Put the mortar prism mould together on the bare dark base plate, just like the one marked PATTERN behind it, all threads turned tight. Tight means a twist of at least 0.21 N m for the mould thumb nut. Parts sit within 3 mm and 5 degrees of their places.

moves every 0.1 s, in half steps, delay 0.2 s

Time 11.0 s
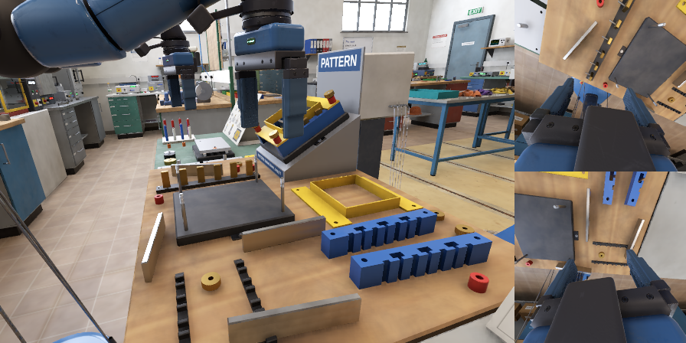C520 R505521350500600500556500417094e429487339 L451521440500600500556500417094e375483429

hold
B502497503
B507490510
B513480520
B520470529
B525463536
B529458541
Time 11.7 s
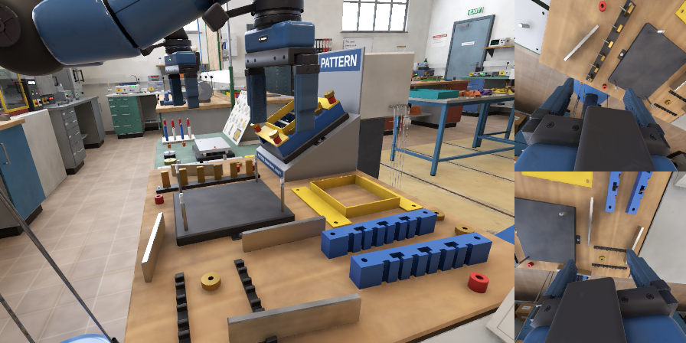C520 R510520355501600500560499420094e435487340 L453520442500600500560500420094e378483428

B531455545
B532454546
B531457545
B528460541
B524466535
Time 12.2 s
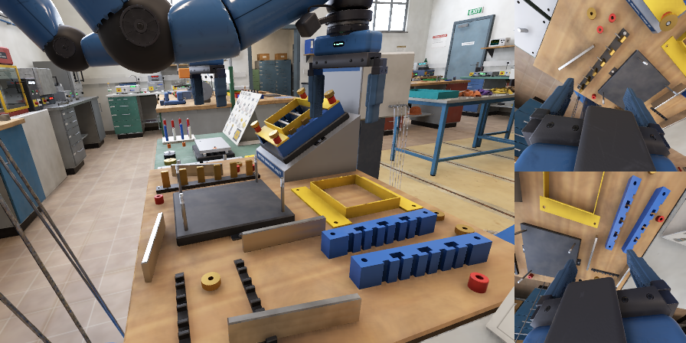C520 R540521373500600500572500431094e465487346 L469521450500600500572500431094e394483424

B518473527
B512482518
B505491509
hold
hold
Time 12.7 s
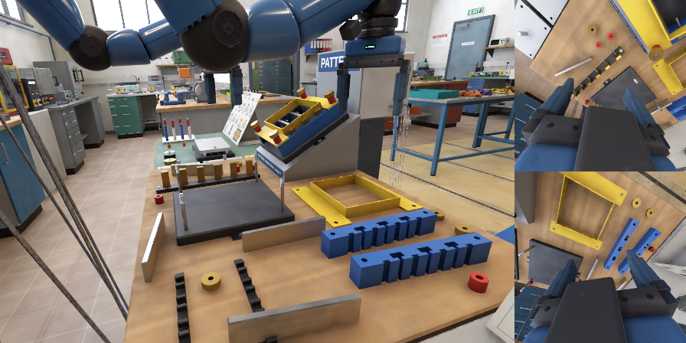C520 R556521389499600500579500439094e486487354 L477521457499600500579501439094e406483423

hold
R500500500 L500500500
hold
hold
hold
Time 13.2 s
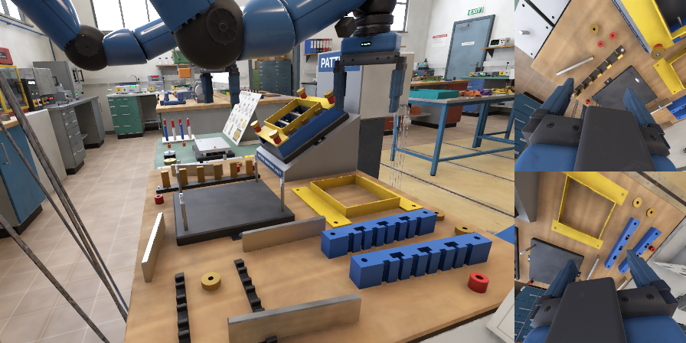C520 R554520389500600500579500439094e486487355 L475520457500600500579500439094e406483423

hold
hold
R497510500500502500460 L488506501
R500528497500506500460 L477516502
R501554487500516500460 L449524505
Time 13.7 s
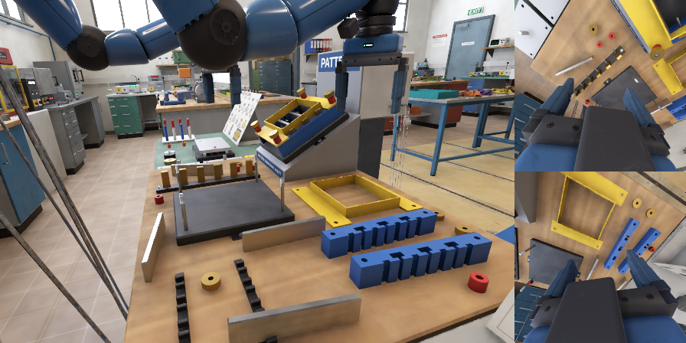C520 R554521389500600500579500439094e487487355 L475521457500600500579500439094e407483423

R501574474500526500460 L422526508
R501586457500536500500 L400522509
R500590443500544497500 L388520510
R501588430500548497500 L384520511
R501584424500546500500 L384518511
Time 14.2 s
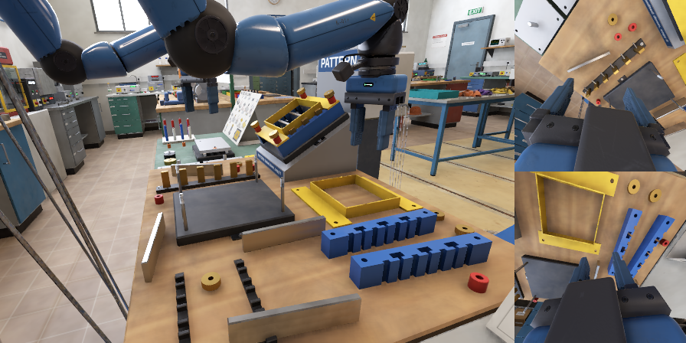C520 R555540381499600500562500422044e483489351 L456527459500600500579500439094e393490419

R502578432500538500500 L386516510
R501570444499528498500 L387518511
R502550466499516498500 L385518513
R501530484 L385518513
R501514494 L383518514
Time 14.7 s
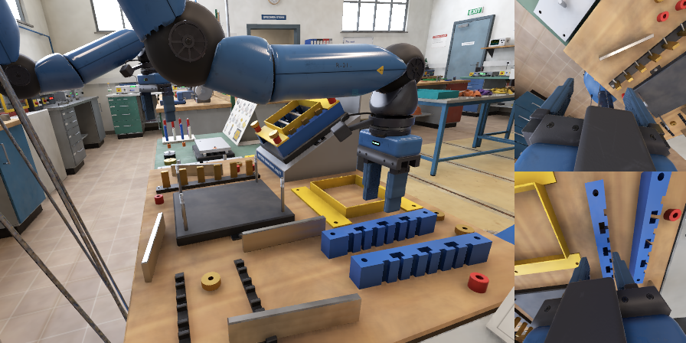C520 R556562364500600500531500405044e479491344 L424532461500600500579499439094e371497409

L385516513
L394514511
L410514509
L436510507501500502500
L461506504
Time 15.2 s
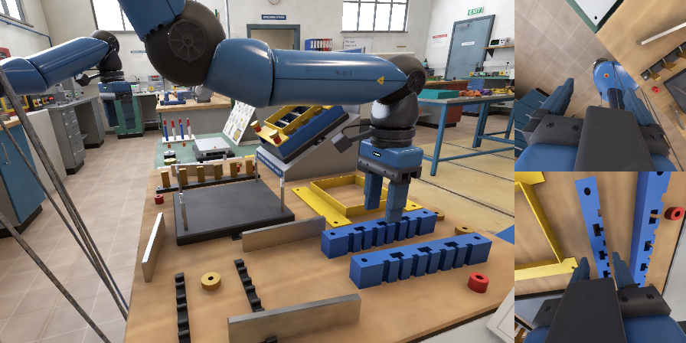C520 R556564363500600500530500405044e480491343 L393536464501600500579499439094e360497395

L481504504
hold
hold
hold
R502510499502502499500
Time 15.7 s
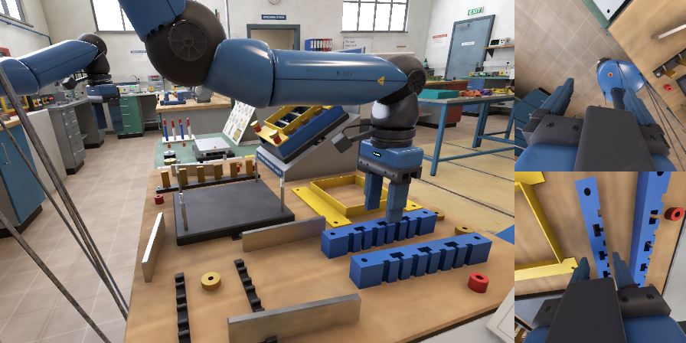C520 R556564363500600500530500405044e480491343 L385538465500600500579500439094e359497391

R502522499
R502532499
R502538499
R500532500
R500522500
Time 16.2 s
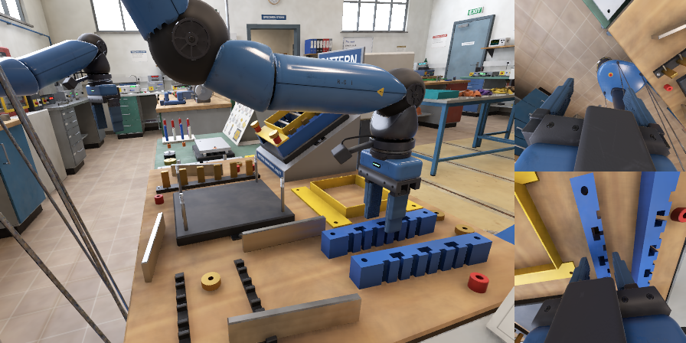C520 R556570363500600500530500404044e481491344 L385538465500600500579500439094e359497391

R500510500
hold
hold
hold
R500500500500500500460
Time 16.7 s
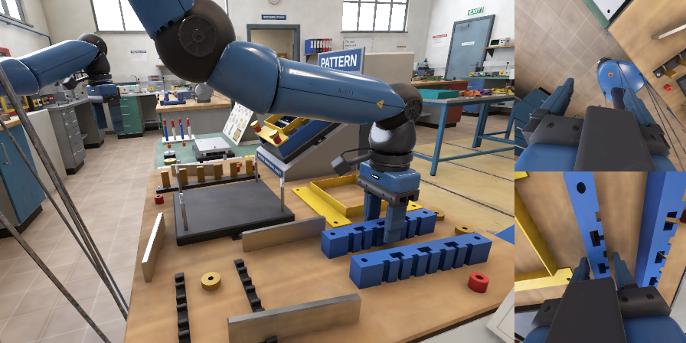C520 R556574363501600500530500404044e482490344 L385538465500600500579500439094e359497391

R500500500500500500460
R500500500500500500460
hold
R500498500500500500467
hold
R500496500
R500486500
R500472500
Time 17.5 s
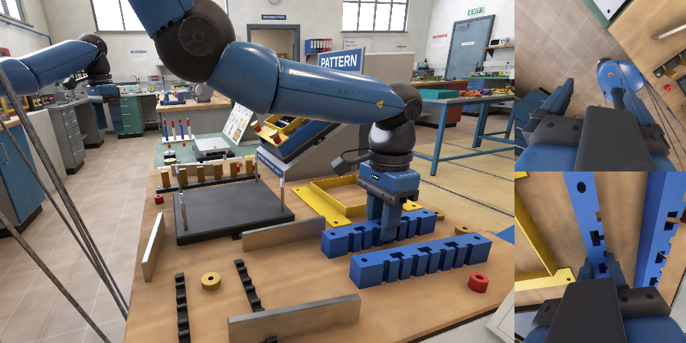C520 R556574363501600500530500405028e482490344 L385538465500600500579500439094e359497391

R500440503
R495412506
R477386517
R460384530
R445406543
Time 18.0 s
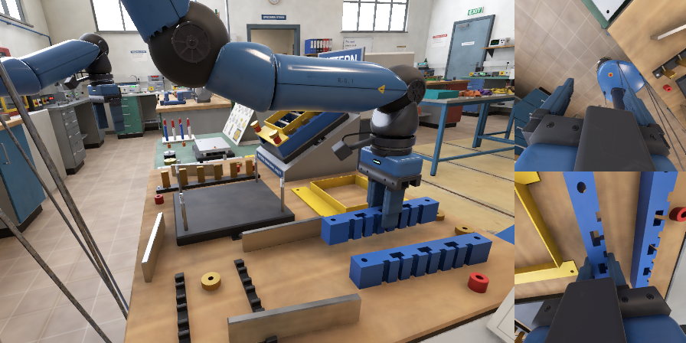C520 R556568363500600500530500404028e479492343 L386538465500600500579500439094e359497391

R429432555500500500500
R419452562
R414466566
R411476565
R410482566
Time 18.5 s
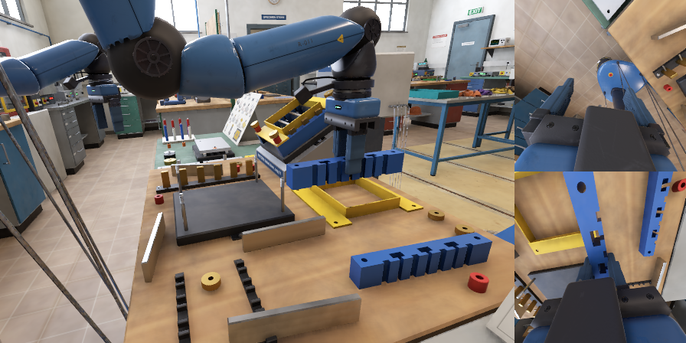C520 R539545375500600500529500404028e466495343 L386538465500600500579500439094e359497391

R410488566
R410488566
R410488566
R410488566
R411488568
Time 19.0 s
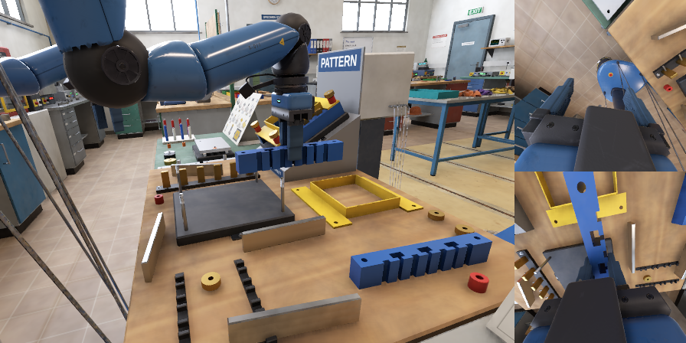C520 R515544393501600500529499404028e455497341 L386538465500600500579500439094e359497391

R411488568
R410488566
R410490566
R415492563
R424494556
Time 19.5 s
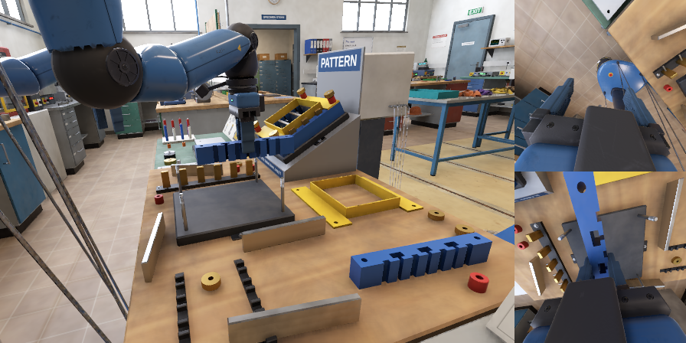C520 R490544411501600499529499404028e452497342 L386538465500600500579500439094e359497391

R448500538 L499498498
R474502519
R490498507
hold
hold
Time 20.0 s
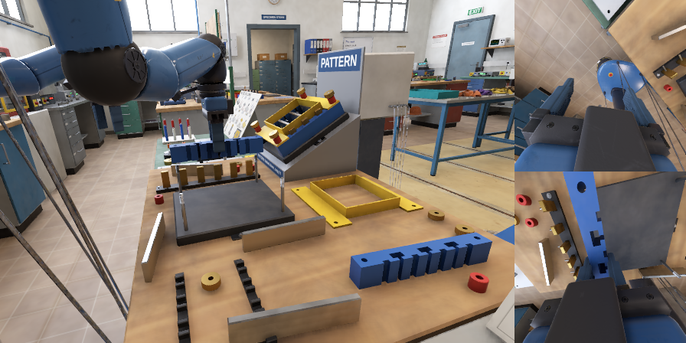C520 R474547423500600500529499404028e452497346 L385538465500600500579500439094e359497391

hold
hold
hold
R497486500
hold
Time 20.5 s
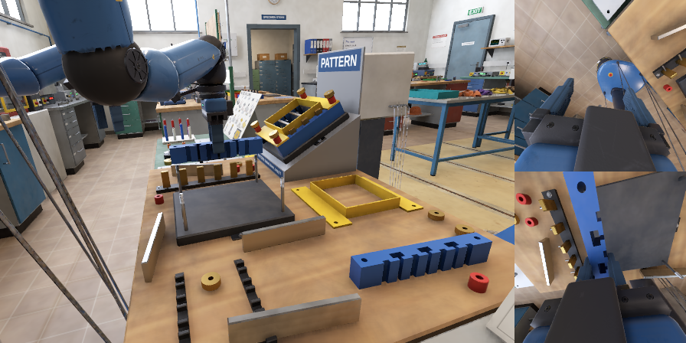C520 R474547423500600500529500404028e452496347 L386538465500600500579500439094e359497391

hold
hold
R499490498
R498494497
R496498495502500499500
R496500495
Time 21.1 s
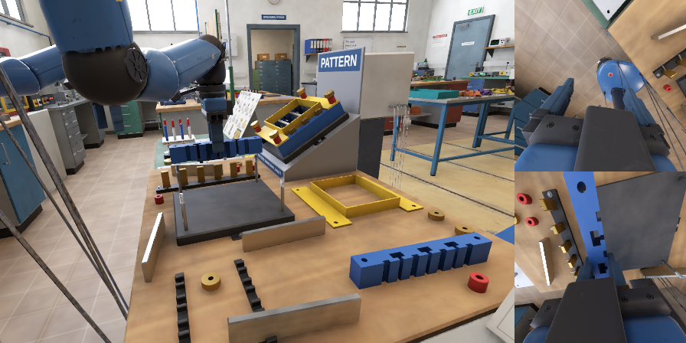C520 R474547423500600500530500404028e452496347 L386538465500600500579500439094e359497391

R498498497
R499498498
R499500498
R499500498
R499498498
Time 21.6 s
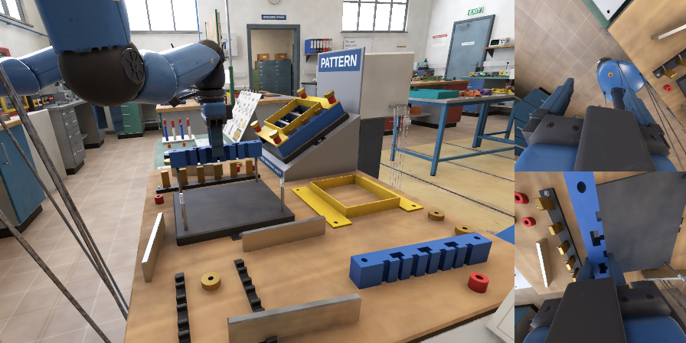C520 R473550423501600501530500404028e451497345 L386538465500600500579500439094e359497391

R500498500
R499500498
R497500500
R497498500
R500498500
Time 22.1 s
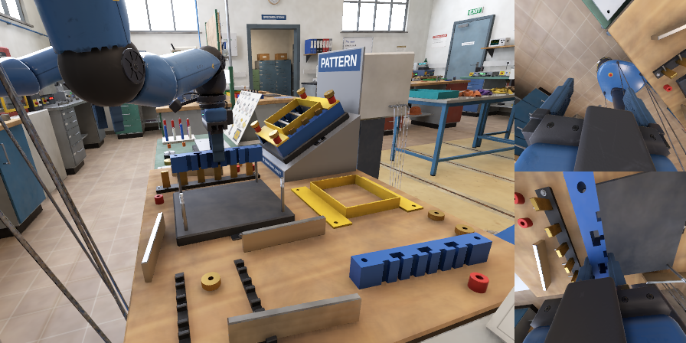C520 R473553423501600501530500404028e451497345 L386538465500600500579500439094e359497391

R499498498
R499500498
R499500498
R499498498
R497498500
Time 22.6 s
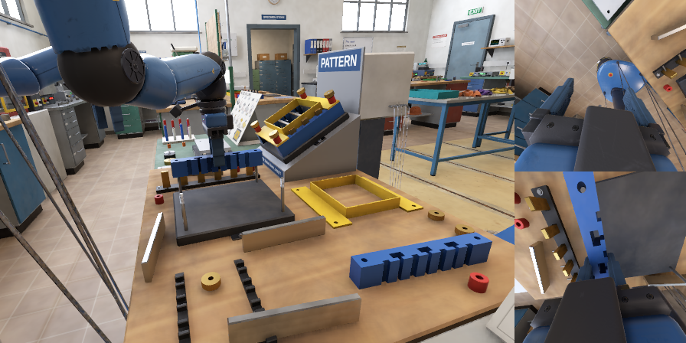C520 R473556423501600500530500404028e451497345 L386538465500600500579500439094e359497391

R497500500
R499500498
R500498500
R499498498
R499500498
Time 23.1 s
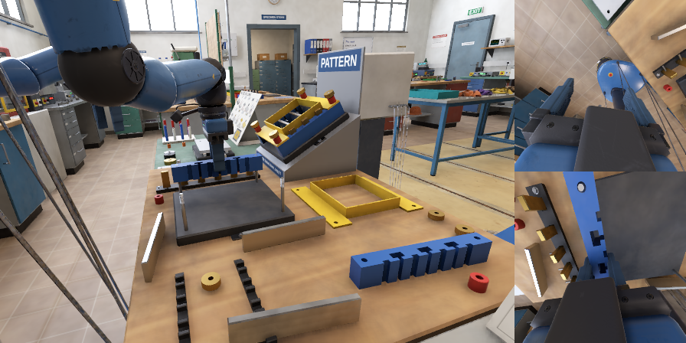C520 R473559423501600500530500404028e451497345 L386538465500600500579500439094e359497391

R499500498
R497498500
R497498500
R499500498
R500500500
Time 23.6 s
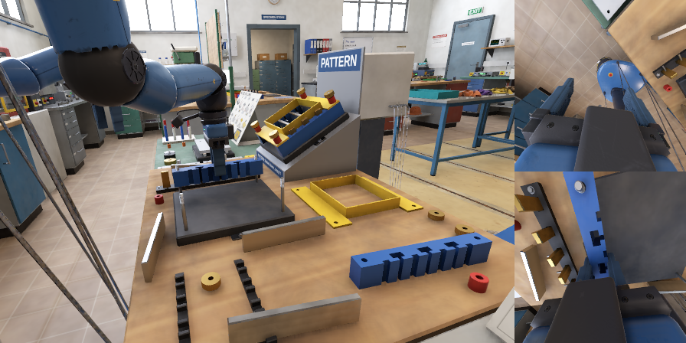C520 R473562423501600501530500404028e451497345 L386538465500600500579500439094e359497391

R500498500
R499498498
R499500498
R499500498
R497498500
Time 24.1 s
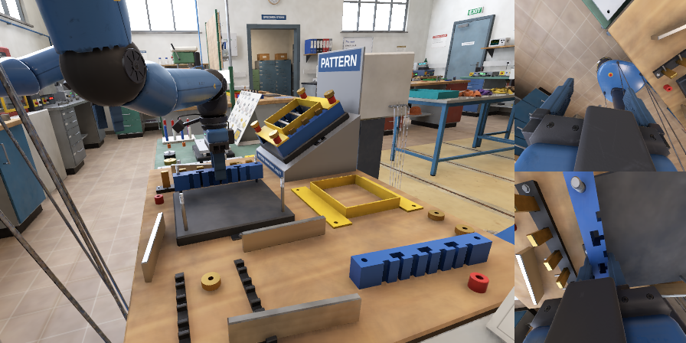C520 R473565423501600501530500404028e451497346 L386538465500600500579500439094e359497391

R497498500
R499500498
R500498500
R500494500
hold
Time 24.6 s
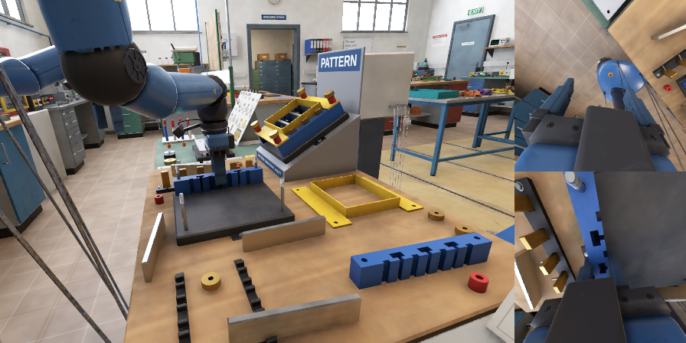C520 R473569423501600500530500404028e451497346 L386538465500600500579500439094e359497391

hold
R499488498
hold
hold
hold
